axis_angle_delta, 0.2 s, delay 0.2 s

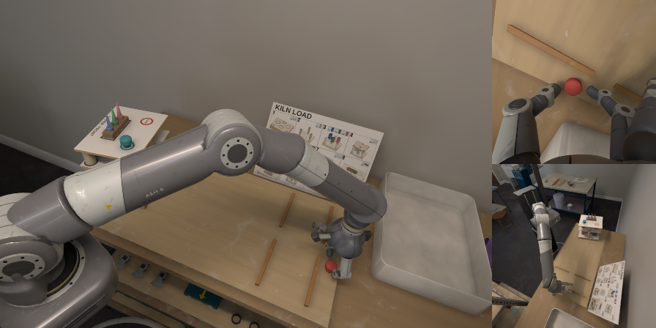R 650 -385 879, -1 0 -100, 72 70 0, 47, tips 0 -37 176, 30 125 157, 0 34 178, -30 124 157. Base. Camera 56 -460 1711, 59 44 -67, 66 -75 8

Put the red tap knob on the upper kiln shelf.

position: 0.0 0.0 -1.3; rotation: -0.50 -0.16 0.85 0.2; gripper: 1.6; thumb: 0.0 1.0 0.0; index: 0.0 -0.1 0.0; middle: 0.0 -1.0 0.0; ring: 0.0 0.1 0.0
base: 0.0 0.0 0.0
